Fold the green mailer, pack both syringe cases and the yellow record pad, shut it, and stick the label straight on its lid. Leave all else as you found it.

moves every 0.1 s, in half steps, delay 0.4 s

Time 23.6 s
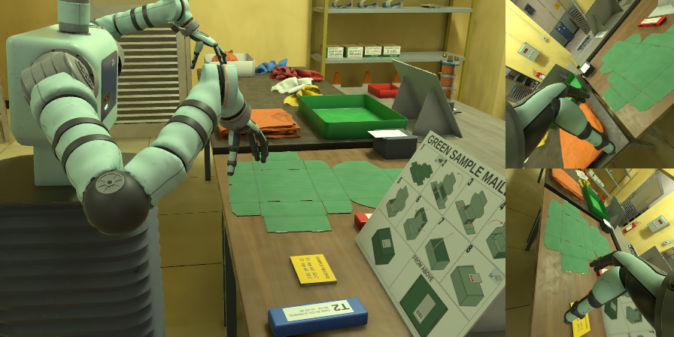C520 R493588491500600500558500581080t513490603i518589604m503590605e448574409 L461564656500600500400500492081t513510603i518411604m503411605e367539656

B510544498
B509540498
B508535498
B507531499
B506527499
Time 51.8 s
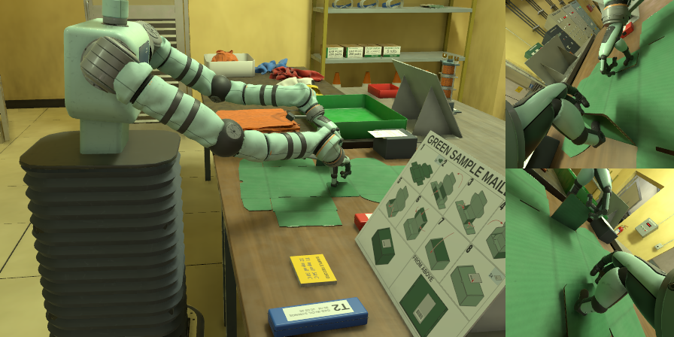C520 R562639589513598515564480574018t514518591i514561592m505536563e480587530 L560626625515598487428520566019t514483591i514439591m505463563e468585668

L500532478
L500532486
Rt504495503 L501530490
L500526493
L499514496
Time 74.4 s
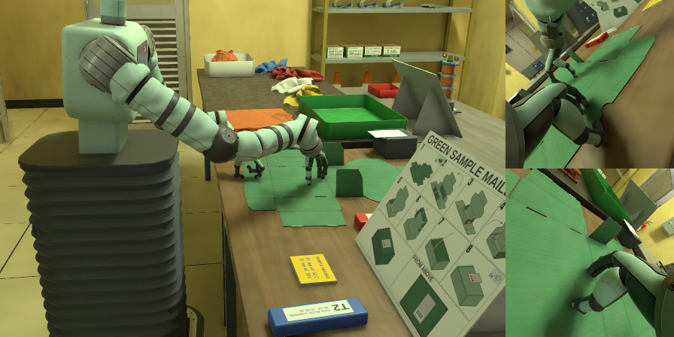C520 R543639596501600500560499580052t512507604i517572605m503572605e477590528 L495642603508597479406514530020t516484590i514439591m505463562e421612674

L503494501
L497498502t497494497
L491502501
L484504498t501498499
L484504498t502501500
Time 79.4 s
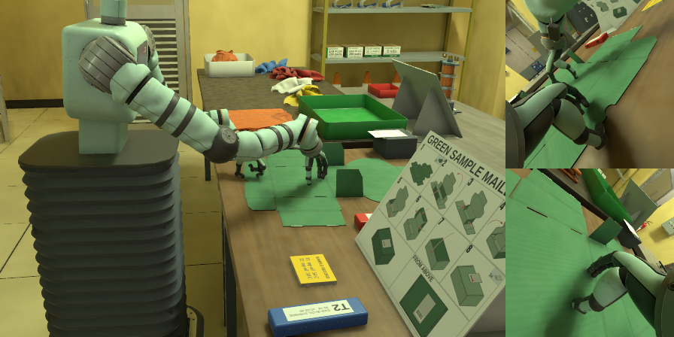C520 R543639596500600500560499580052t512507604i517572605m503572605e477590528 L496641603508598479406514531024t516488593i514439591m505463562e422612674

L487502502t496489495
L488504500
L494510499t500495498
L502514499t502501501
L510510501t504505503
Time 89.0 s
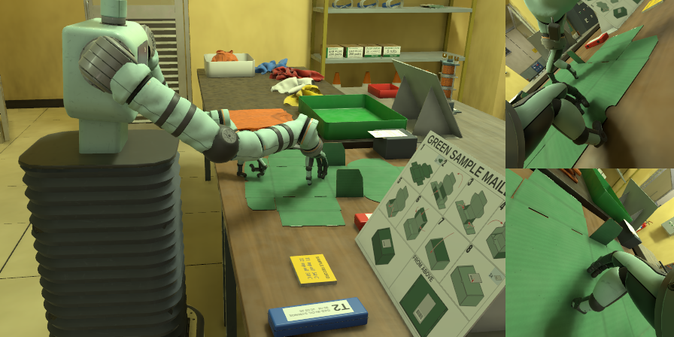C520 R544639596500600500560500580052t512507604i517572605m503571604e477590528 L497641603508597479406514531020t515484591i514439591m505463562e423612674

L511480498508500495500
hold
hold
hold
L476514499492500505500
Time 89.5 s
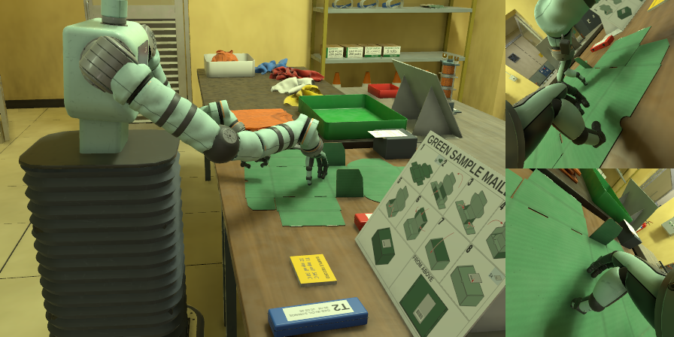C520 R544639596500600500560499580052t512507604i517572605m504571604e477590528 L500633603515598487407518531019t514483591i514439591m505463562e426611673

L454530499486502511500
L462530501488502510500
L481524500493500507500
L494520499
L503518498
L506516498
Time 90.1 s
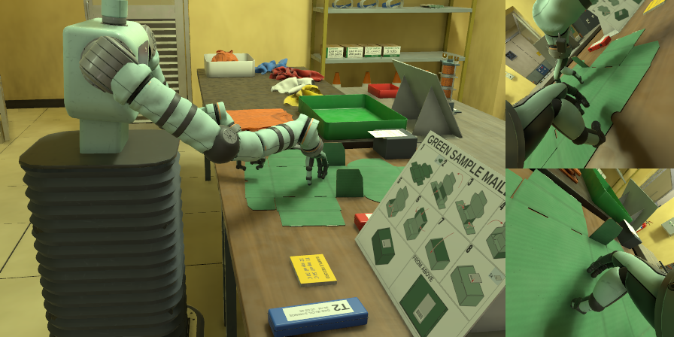C520 R544639596500600501560499580052t513507604i517572605m504571604e477590528 L494636603511598482406516531019t514483591i514439591m505463562e422612674

L507514500
L510508501
L517508501
L522508500
L520508501
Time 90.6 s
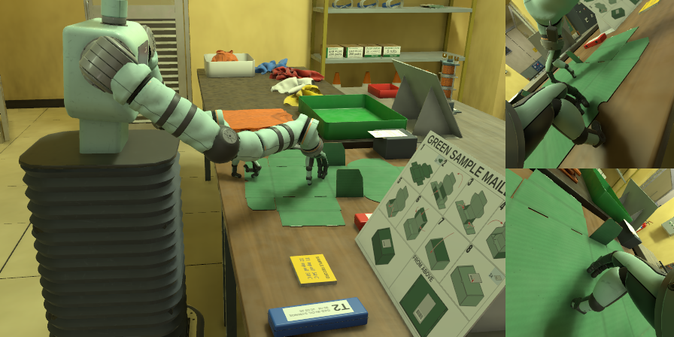C520 R544639596500600500560499580052t512507604i517572605m503571604e477590528 L492642603508597479406514531019t514483591i514439591m505463562e419612675

L520508501t498499501
L522506500t497498501
L517502501t496496500
L513496501t495494500
L510488501t494493499
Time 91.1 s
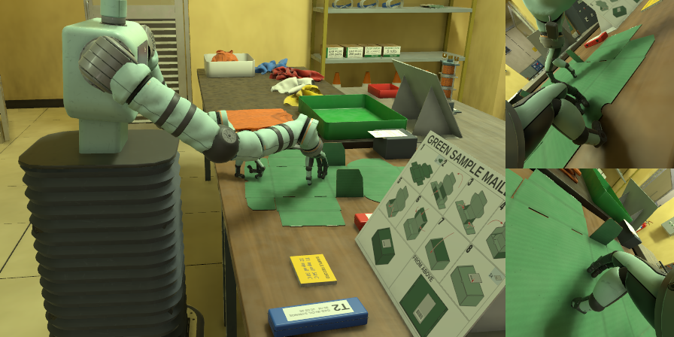C520 R543639596500600500560500580052t512507604i517573605m503571604e477590528 L495642603507598479406514531020t516484590i514439591m505463562e422612675

L507484500t494492498
Lt494490496
L506496501
L498498501t495489495
L492500503t495488495
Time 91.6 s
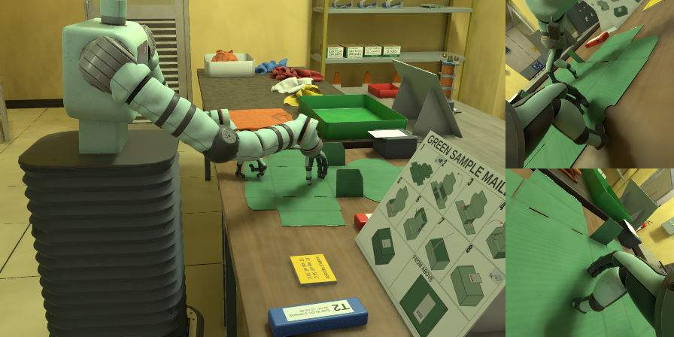C520 R543639596500600500560500580052t512508604i517573605m503571604e477590528 L496641603507598479406514531024t516488593i514439591m505463562e423612674

L487502502
L488504500
L494512499t500497499
L502516499t503504502
L510510501t504507503
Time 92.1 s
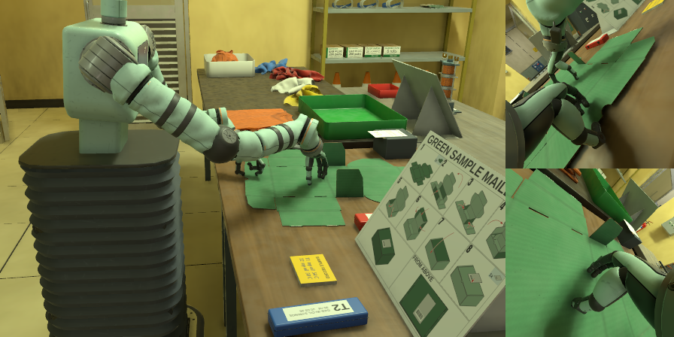C520 R543639596500600500560500580052t512507604i517573605m504571604e477590528 L494640603508597479406514530019t513482590i514439591m505463562e421612674

L517502501
L519504500t502506503
L521504499
L516494499t500503503
L512484500
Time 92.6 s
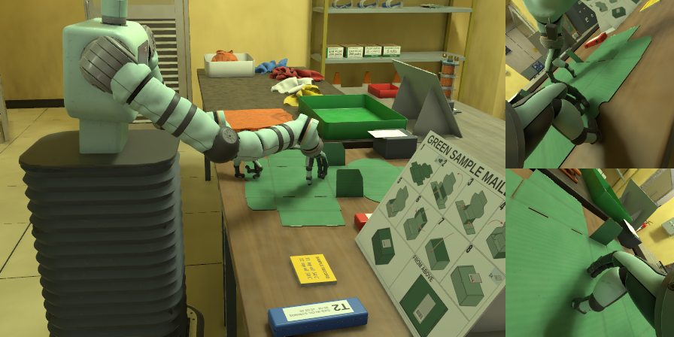C520 R544639596500600500560499580052t512507604i517572605m504571604e477590528 L494642603508597479406514531014t512478588i514439591m505463562e420612675

L509476499502500496500t499500501e512496504
L507470500507500493500t499498499
L512466500511500491500
L514468500512498490500
L510480501
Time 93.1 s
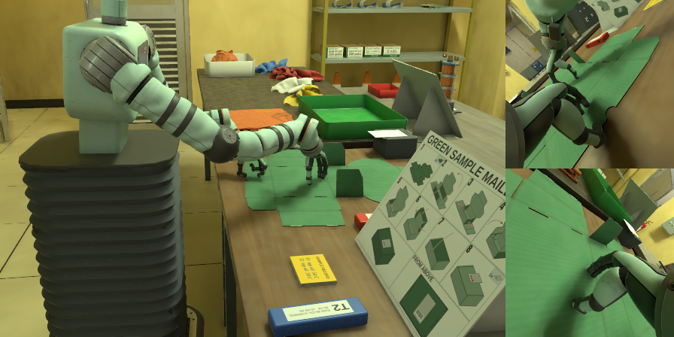C520 R544639596500600500560500580052t512507604i517572605m503571604e477590528 L497640603508598479406514531021t515485591i514439591m505463562e423612674

L504492499
hold
hold
L502472499
L502452499
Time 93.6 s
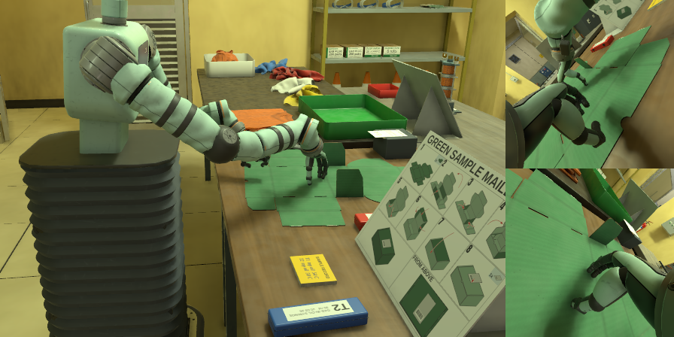C520 R544639596500600500560499580052t512507604i517572605m504571604e477590528 L500633604515598487407518531019t514483591i514439591m505463562e426611673

L513478501491504508500
L517518504484506515500
L483542504488502510500
L446552502
L451546498
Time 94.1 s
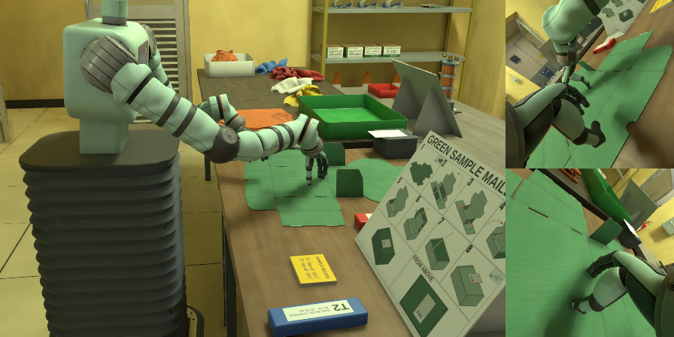C520 R544639596500600500560499580052t512507604i517572605m504571604e477590528 L500629603515598487407519531019t514483591i514439591m505463562e428611672

L475538497
L492528498
L500516500
L503510501
L504510499
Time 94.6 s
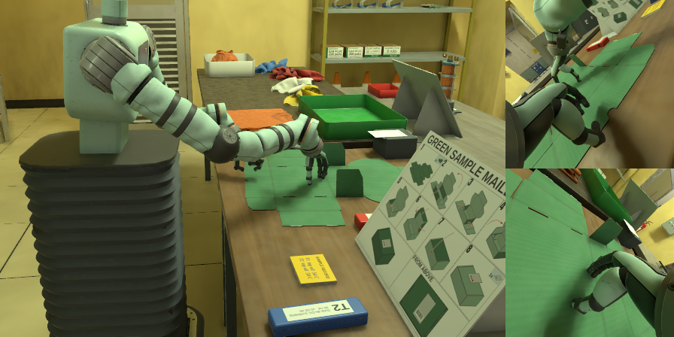C520 R544639596500600500560499580052t512507604i517572605m503571604e477590528 L494636604508597479406515532019t514483591i514439591m505463562e420612675

L510508501
L517508501
L522506500
L522506500
L522506500t499499502
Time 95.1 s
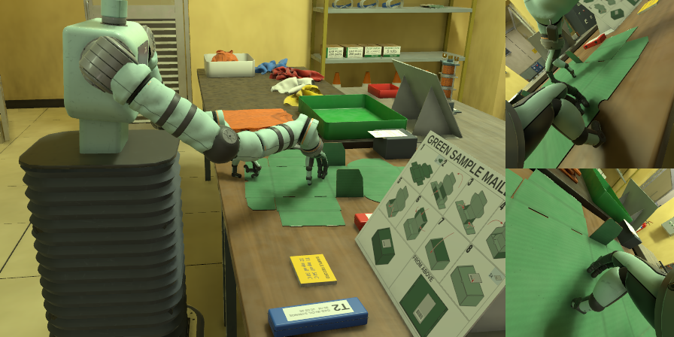C520 R544639596500600500560500580052t512507604i517573605m503571604e477590528 L492642604508597479406515532019t514483590i514439591m505463562e418612675

L524506501t498498502
L521502499t496496501
L516496499
L513490498t494493499
L512486500t494491497
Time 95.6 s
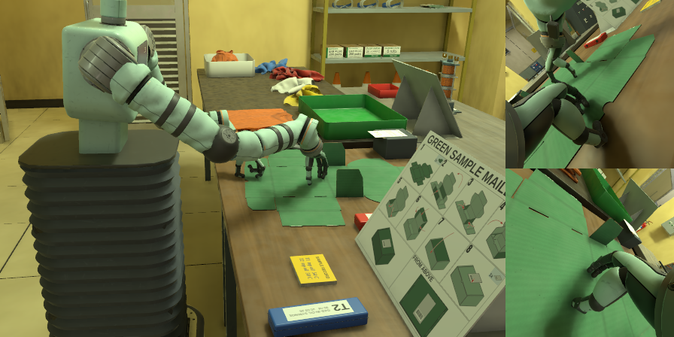C520 R543639596501600500560500580052t512508604i516573605m503572605e477590528 L495642604507597479406514532021t516485590i514439591m505463562e421612675

L512488500t494489496
L510494501t494487495
L501500502t494486494
L491502501t495485494
L487502502t495486494
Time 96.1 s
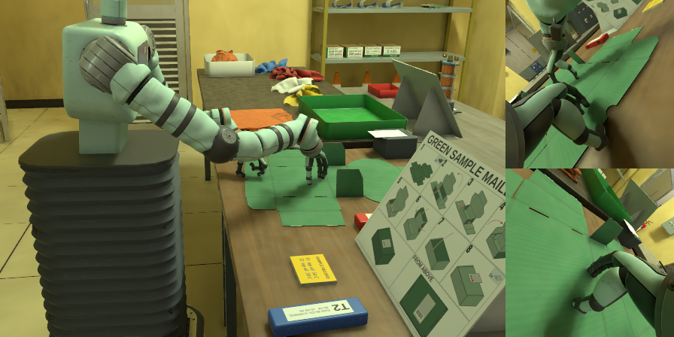C520 R543639596500600500560500580051t512508604i517573605m503571604e477590528 L497640604508597479406514532025t516489594i514439591m505463562e423612674

L487504502
L494510499t498493497
L504516499t499497498
L514510500t500499499
L522502500t501499500
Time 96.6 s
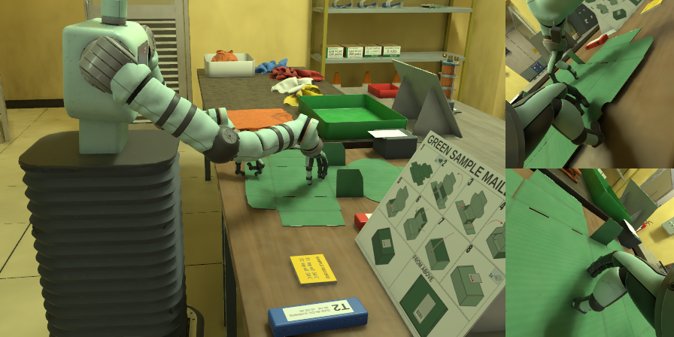C520 R544639596500600500560500580051t512508604i517573605m503571604e477590528 L494640604508597479406515531017t512481590i514439591m505463562e420612675

L527500501t500499501e527494504
L531500499e527492504
L523490499t499499500e517496501
L513480498t498498500
L512472500503500498500
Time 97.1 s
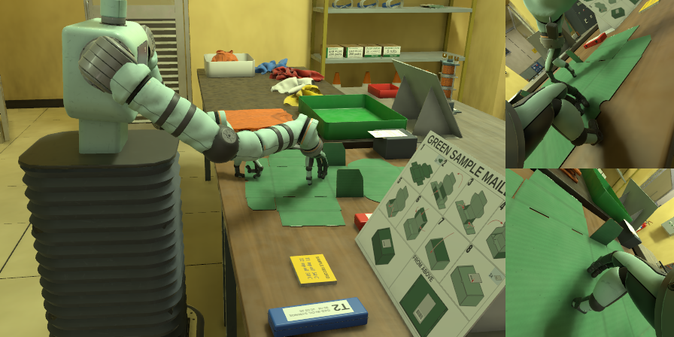C520 R543639596501600500560500580051t511508604i516573605m503571604e477590528 L494642604508597479406515532015t513479588i514439591m505463562e420612675

L514470500507500493500
L516466499511498491500t498496497
L519464500512498490500t497494497
L516476499
L506492498503500498500t501501500
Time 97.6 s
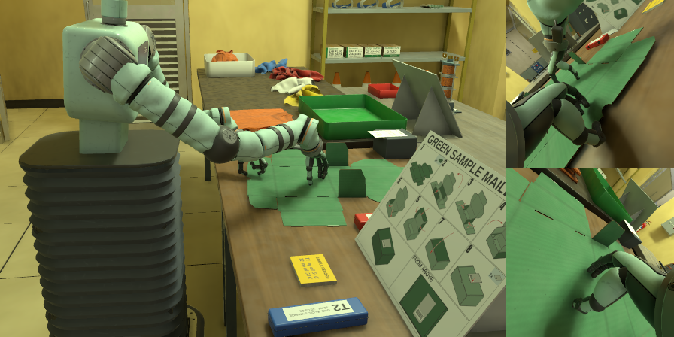C520 R544639596501600500560500580052t510508604i516574605m503571604e477590528 L497639604508598480406515532020t514483592i514439591m505463562e424611675

hold
L500498500
hold
hold
L476514499493502507500
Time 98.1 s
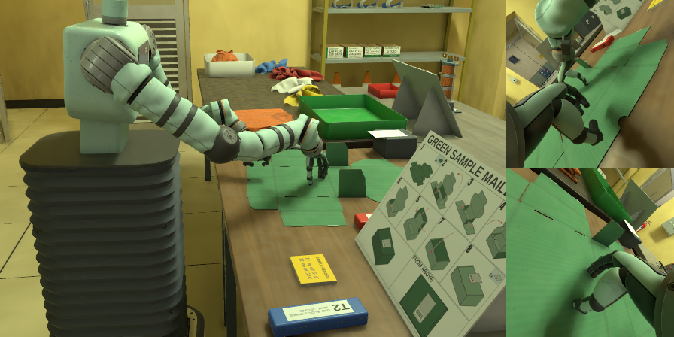C520 R544639596500600500560500580052t511507604i517573605m504571604e477590528 L500633604515598487407518532016t512479590i514439591m505463562e426612673

L454530499484502513500
L461530499488502510500
L480524499494502506500
L496520501
L504516499498500501500
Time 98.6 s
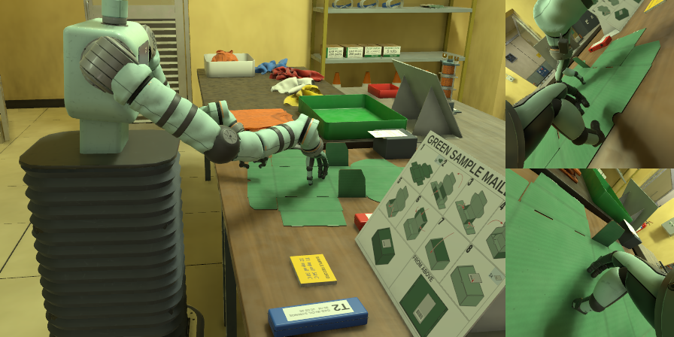C520 R544639596500600500560499580052t511507604i517573605m504571604e477590528 L496635604512598484407517532018t514482590i514439591m505463562e424612674

L506514498
L507514500
L510510501
L514506500t500501501
L519506500t499501502
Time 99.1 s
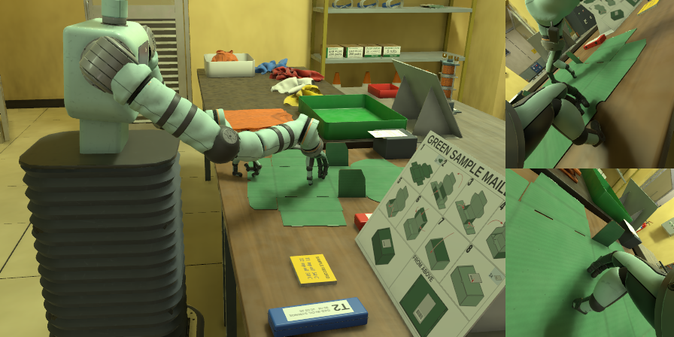C520 R544639596500600500560500580052t511507604i517573605m503571604e477590528 L493641604508597479406515532018t514482590i514439591m505463562e419612676

L520506501
L520506501t498501502
L520504501
L513500501t497501502
L510494501
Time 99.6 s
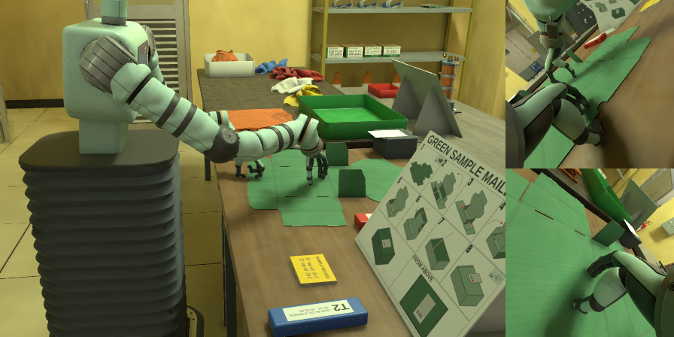C520 R544639596500600500560500580052t510508604i517574605m503571604e477590528 L495642604507597479406514532018t515482589i514439591m505463562e421612675

L507488500
L504484499t495498500
L503486501t495497499
L503494501t496496498
L494500499t497495497
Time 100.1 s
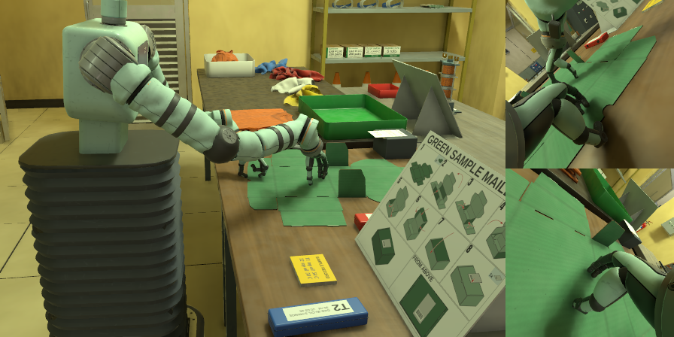C520 R544639596500600500560500580052t510508604i517574605m503571604e477590528 L498641604507597479406514532021t516485592i514439591m505463562e423611675

L483502499t501498498
L478502500t503500499
L480504499
L492510498
L502516499
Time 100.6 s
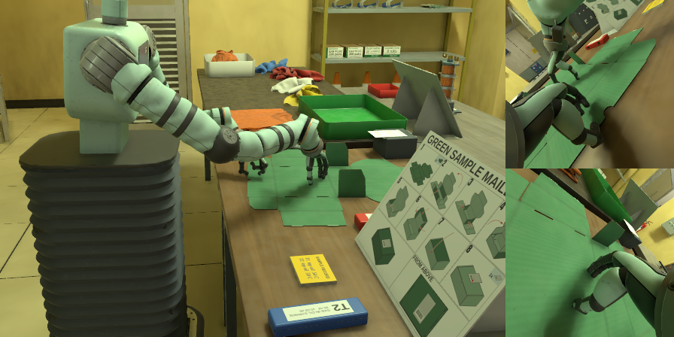C520 R544639596500600500560500580052t511507604i517573605m503571604e477590528 L497640604508597479406514532018t511482591i514439591m505463562e423611675

L512512500
L519504500
L522504500t499501501
L522500500t499501502e518494502
L514490500t498501502e515494505
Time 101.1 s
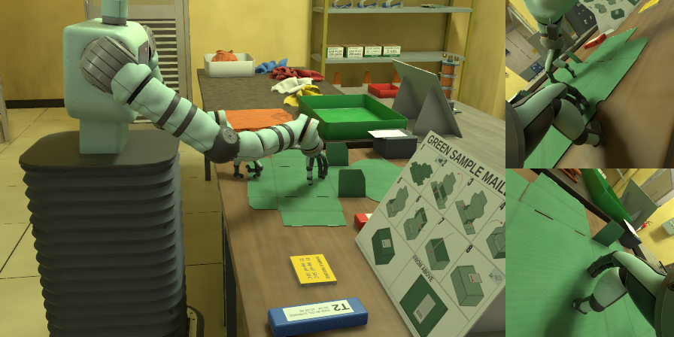C520 R544639596500600500560499580052t511508604i517573605m503571604e477590528 L494642604508597479406515532018t514482589i514439591m505463562e419612675

L507480500
L507472500504498495500
L508470502509498492500t498498499
L513466501512498492500
L516466499512500492500t499498499
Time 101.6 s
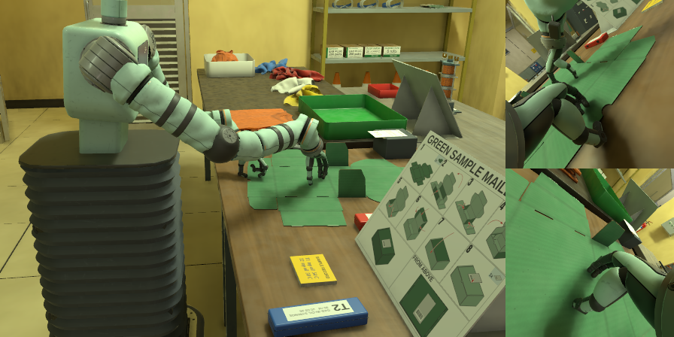C520 R544639596500600500560500580052t510508604i517574605m503571604e477590528 L497641604507597479406514532021t515484592i514439591m505463562e423611675

L511478498507500493500t501499499
hold
hold
hold
L476516499493502507500
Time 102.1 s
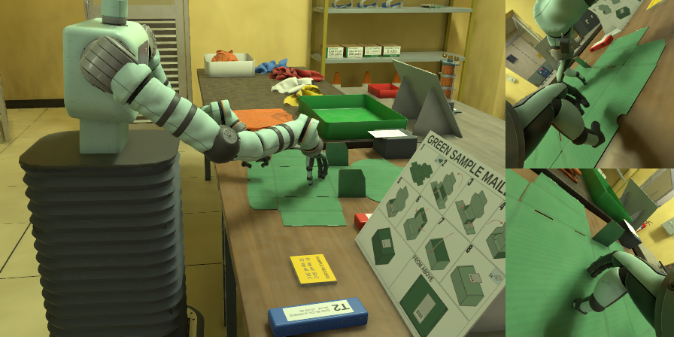C520 R544639596500600500560500580052t511507604i517573605m503571604e477590528 L500633604514598487407518533019t513482591i514439591m505463562e426611673

L454530499485502514500
L462530501488500510500
L480524499493500504500
L494518499
L503516501
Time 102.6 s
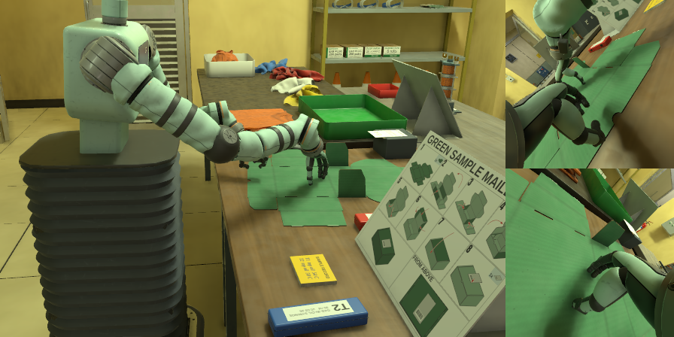C520 R544639596500600500560500580052t511507604i517573605m504571604e477590528 L496635604512598484407516532018t514482590i514439591m505463562e425611674

L507516500
L506514498
L509508499
L516506499
L522506500498500501500t499501502
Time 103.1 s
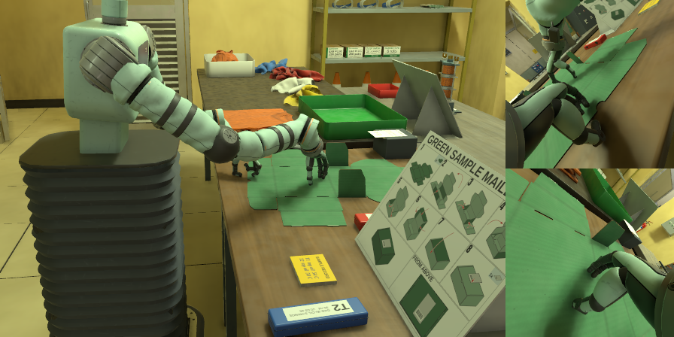C520 R544639596500600500560500580052t511507604i517573605m503571604e477590528 L493641604508597479406515532018t514482590i514439591m505463562e419612676

L522506500
L520506501t498501502
L520506501
L513500501t497500502
L510494501502500499500t496499501
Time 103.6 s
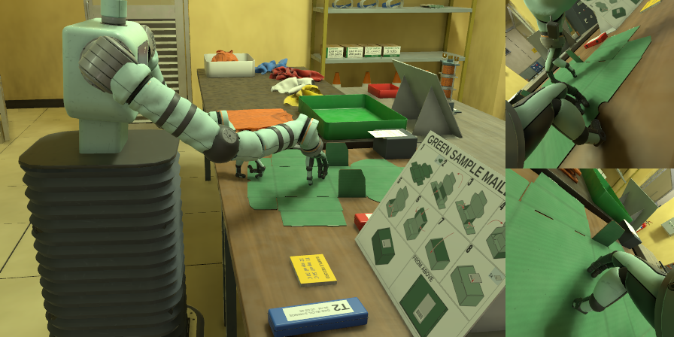C520 R544639596500600500560500580052t510508604i517574605m503571604e477590528 L496642604508597479406514532018t515482589i514439591m505463562e421612675

L507488500t495498500
L503484501t495497499
L503488501t495495498
L503494501t496495498
L496498501
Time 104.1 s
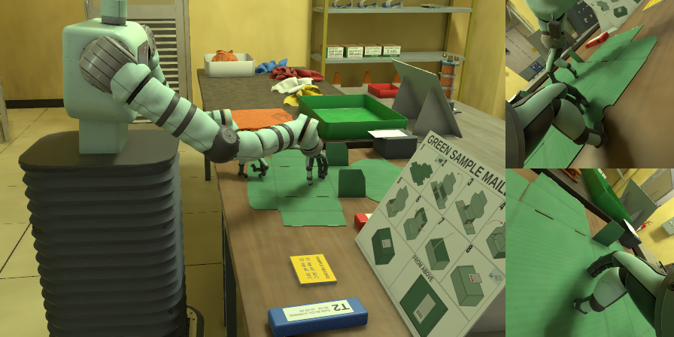C520 R544639596500600500560500580052t510508604i517574605m503571604e477590528 L498641604507598479406514532022t516486593i514439591m505463562e424611675

L486500500t497494497
L480504499t500497499
L480506499t503501500e485500507
L490510499
L502514499
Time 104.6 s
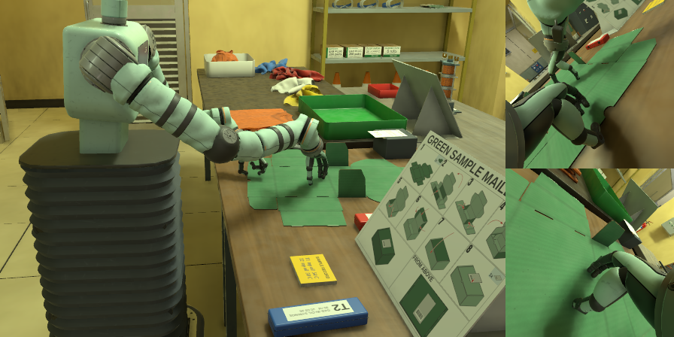C520 R544639596500600500560500580052t511508604i517574605m503571604e477590528 L497640604508597479406514532018t511482591i514439591m505463562e423611675

L512510500
L517504501
L522504500
L522502500
L514492500
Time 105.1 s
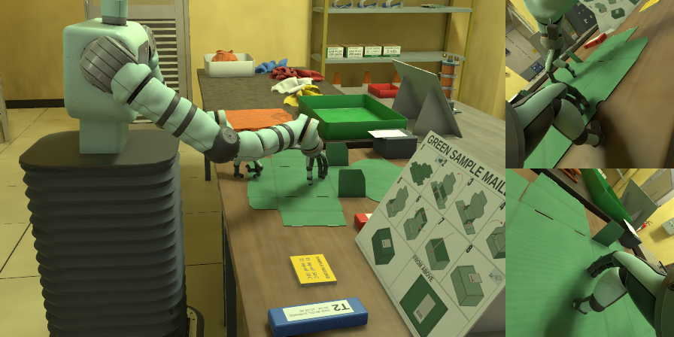C520 R544639596500600500560500580052t511508604i517574605m503571604e477590528 L494642604508597479406514532018t514482590i514439591m505463562e420611676

L507480500
L507472500502500496500t498499500
L510470501507498493500t498498499
L514466500511498491500t497497499
L513466498512500490500t500499499
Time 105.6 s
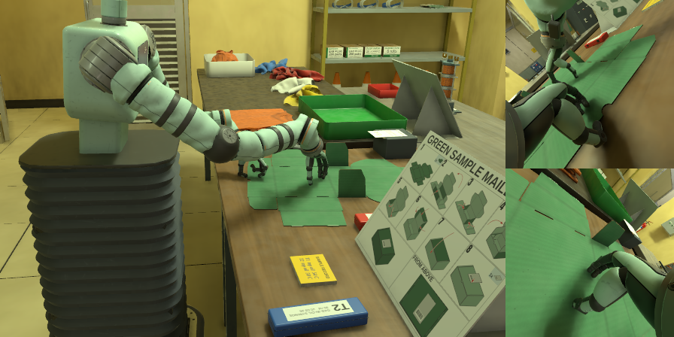C520 R544639596500600500560500580052t510508604i517574605m503571604e477590528 L497641604507598479406514532020t515484591i514439591m505463562e424611675

L509478499508500495500
hold
hold
hold
L476516499492500505500
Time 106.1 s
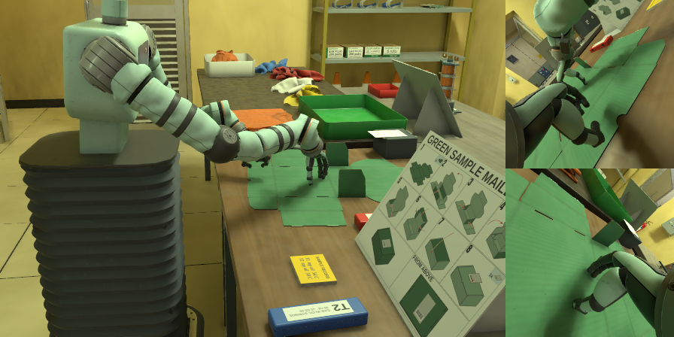C520 R544639596500600500560500580052t511508604i517573605m503571604e477590528 L500633604515598487407518533018t513482591i514439591m505463562e426611674

L453530497486502511500
L463528498488502510500
L483522499
L496520501497500502500
L502518499
L504516499
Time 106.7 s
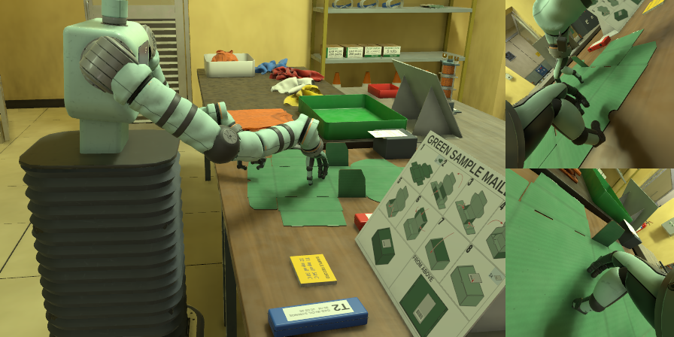C520 R544639596500600500560500580052t511507604i517573605m503571604e477590528 L495636604511598482407516532019t514482590i514439591m505463562e422611675

L506514501
L512508500
L519506500
L522506500
L522506500t499500502
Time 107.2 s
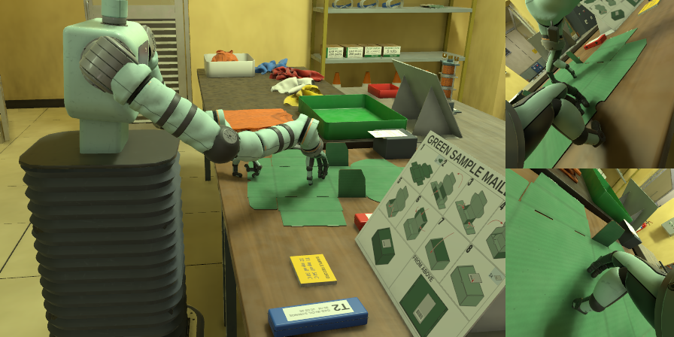C520 R544639596500600500560499580052t511507604i517573605m503571604e477590528 L493642604508597479406515532019t514482590i514439591m505463562e419612676

L520506501t498501502
L520506501
L514500500t497500502
L510494501502500499500t496498501
L507488500t495497500e507496507
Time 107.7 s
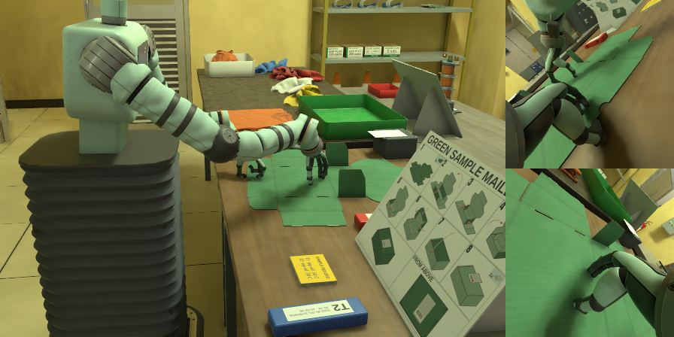C520 R544639596500600500560500580052t510508604i517574605m503571604e477590528 L496642604508597479406514532018t515482589i514439591m505463562e422611675

L503484501t495496499
Lt495495498
L501494502t496494498
L496498501t497494497
L486502500
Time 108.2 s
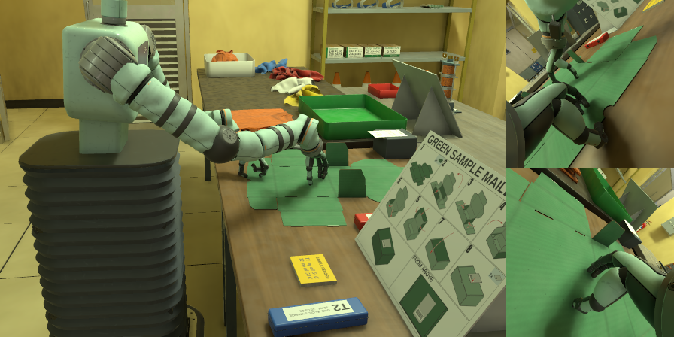C520 R544639596500600500560500580052t510508604i517574605m503571604e477590528 L498641604508597479406514532022t516486593i514439591m505463562e424611675

L480504499t502500499
L480504499
L489510498t503502501
L502514499
L512510500
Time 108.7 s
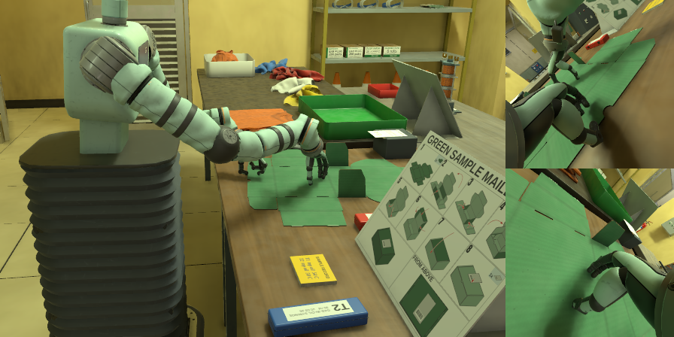C520 R544639596500600500560500580052t511507604i517573605m503571604e477590528 L497640604508597479406515532017t511481590i514439591m505463562e423611676

L519504500
L522504500t499501501
L522502500
L513492501t498501501
L507480500
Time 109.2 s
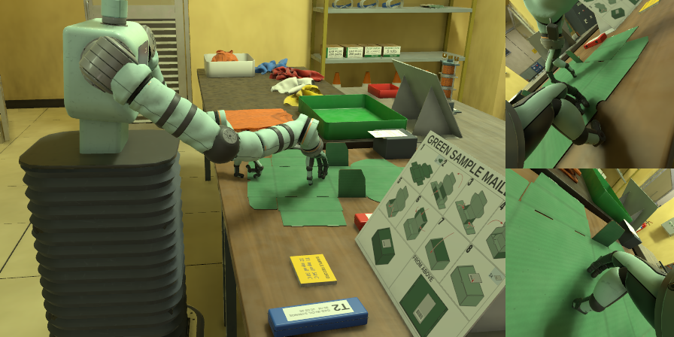C520 R544639596500600500560500580052t510508604i517574605m503571604e477590528 L494642604508597479406515532018t515482590i514439591m505463562e421611676

L507472500502500496500
L510470501507498493500
L514466500511498491500t497497498
L513466498513500491500t500499499
L509478499508500495500
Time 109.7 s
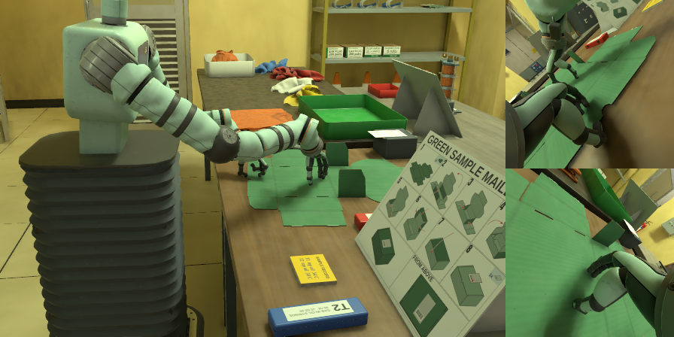C520 R544639596500600500560500580052t510508604i517574605m503571604e477590528 L497640604508597479406514532021t515484592i514439591m505463562e424611676

hold
hold
hold
L500472500
L504452499498500501500
